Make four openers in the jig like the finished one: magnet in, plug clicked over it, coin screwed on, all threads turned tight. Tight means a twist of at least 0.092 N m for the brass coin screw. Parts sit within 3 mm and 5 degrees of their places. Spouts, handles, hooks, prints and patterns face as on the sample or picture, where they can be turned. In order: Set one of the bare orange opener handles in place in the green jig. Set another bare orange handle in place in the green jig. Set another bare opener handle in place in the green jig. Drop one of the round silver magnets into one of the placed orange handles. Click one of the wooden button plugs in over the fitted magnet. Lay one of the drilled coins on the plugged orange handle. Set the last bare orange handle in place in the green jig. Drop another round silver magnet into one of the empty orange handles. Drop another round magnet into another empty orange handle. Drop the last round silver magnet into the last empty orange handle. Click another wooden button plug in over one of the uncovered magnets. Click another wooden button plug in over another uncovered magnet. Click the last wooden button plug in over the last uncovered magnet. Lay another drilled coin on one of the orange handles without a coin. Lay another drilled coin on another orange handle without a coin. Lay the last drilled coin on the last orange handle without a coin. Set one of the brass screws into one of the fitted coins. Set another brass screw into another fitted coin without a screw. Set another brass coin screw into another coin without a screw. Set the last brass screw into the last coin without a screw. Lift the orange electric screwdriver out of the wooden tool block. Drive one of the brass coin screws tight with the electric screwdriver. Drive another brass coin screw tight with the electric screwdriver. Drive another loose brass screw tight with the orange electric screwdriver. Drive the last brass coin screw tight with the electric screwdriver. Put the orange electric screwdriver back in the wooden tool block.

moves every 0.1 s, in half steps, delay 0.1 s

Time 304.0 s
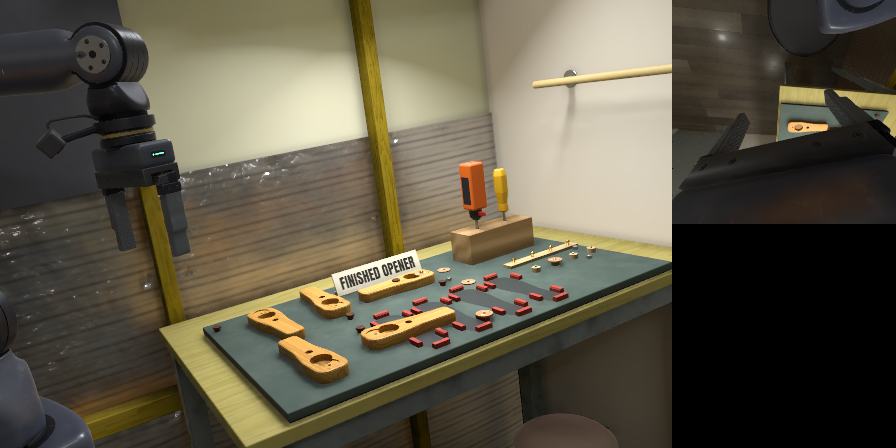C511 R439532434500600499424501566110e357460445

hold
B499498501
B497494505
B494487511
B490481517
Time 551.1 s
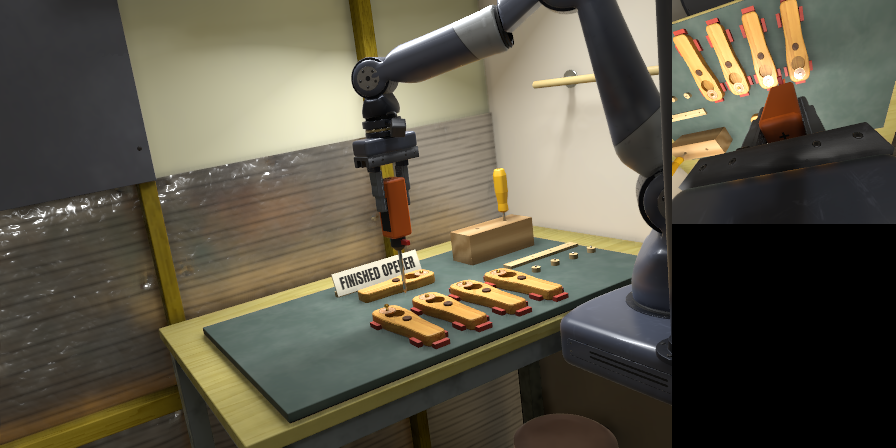C511 R518548527501600500414501450042e594466496

R466498478
R488496491499502502500
hold
hold
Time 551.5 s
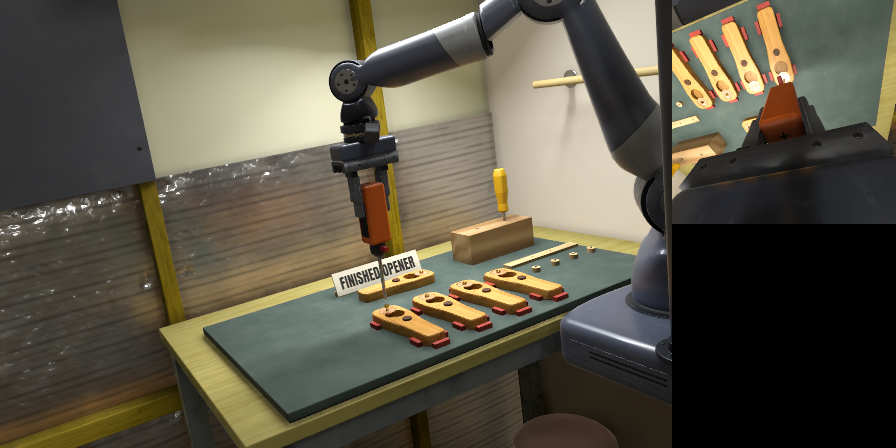C511 R511548523500600500411501453042e588469496

hold
hold
hold
R504496501
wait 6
R504504499
R504510499502502501500
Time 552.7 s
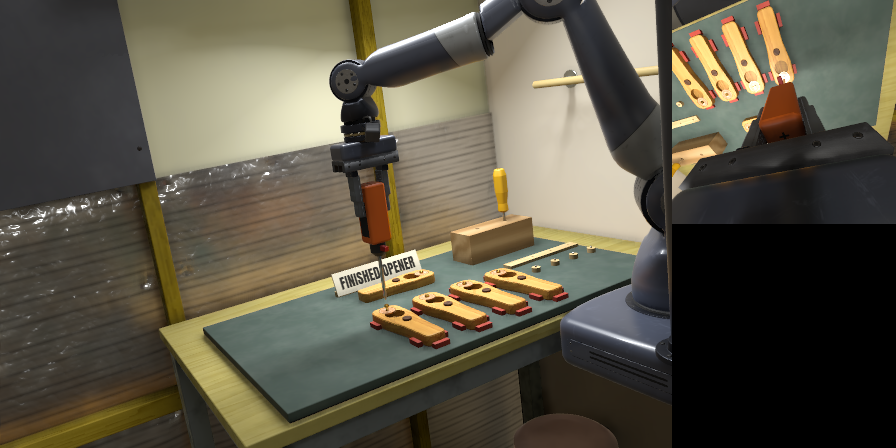C511 R511548523500600500412500453042e588468496

R502510501
R502506501
R502504501
R502502499
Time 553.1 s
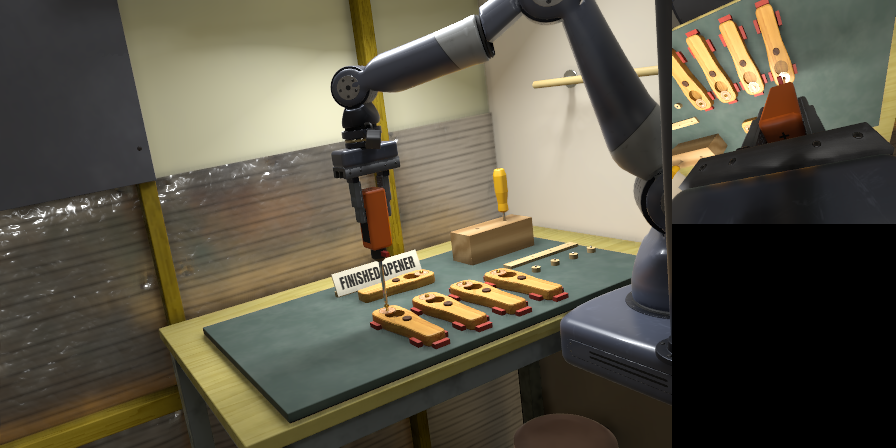C511 R511551523500600501411501454042e587469496

hold
R504500501
hold
hold
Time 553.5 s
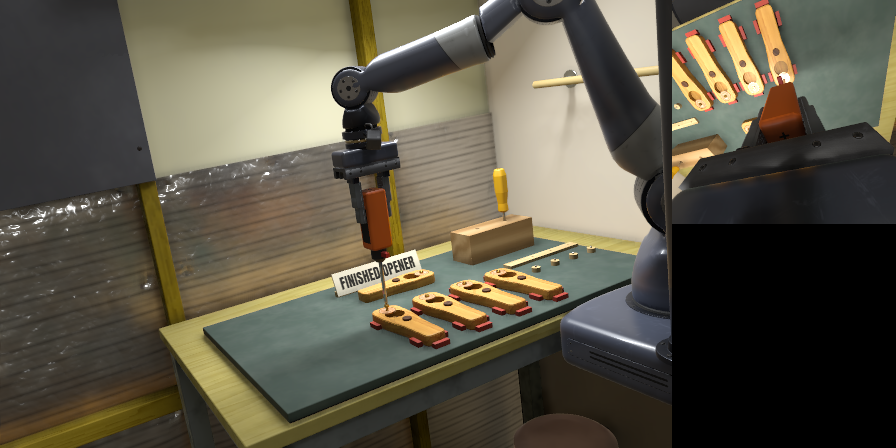C511 R511551523500600501411500454042e587469496

R502506501
R502512501
hold
R502514501
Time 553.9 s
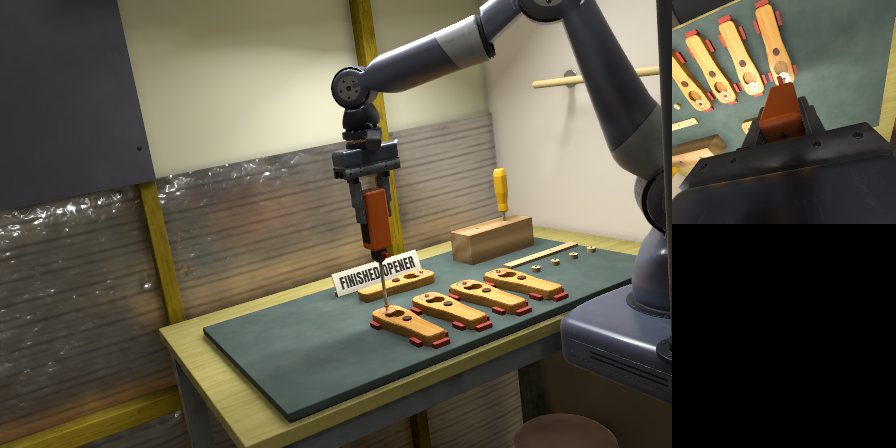C511 R511551523500600501411500454042e587469496

hold
R502514501
hold
R504514501
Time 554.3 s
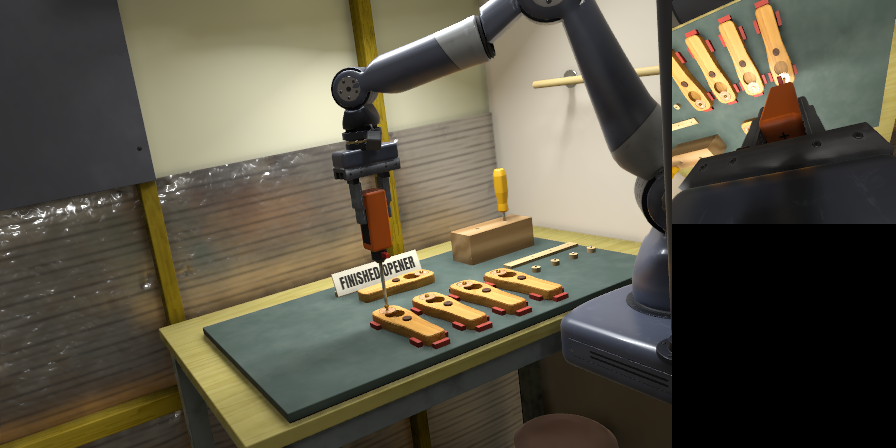C511 R511551523500600501411501454042e587469496

R504514501
R502514501
R502514501
R502514501
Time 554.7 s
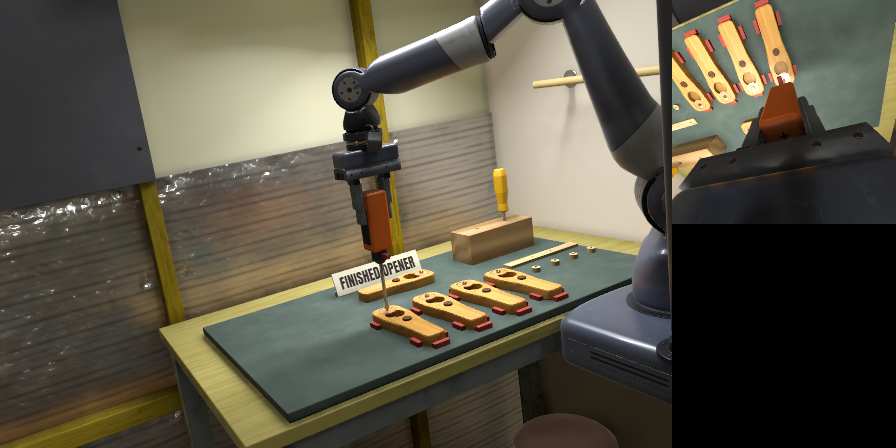C511 R511552523500600501411500454042e587469496

R502514501
R502514501
hold
R502514501
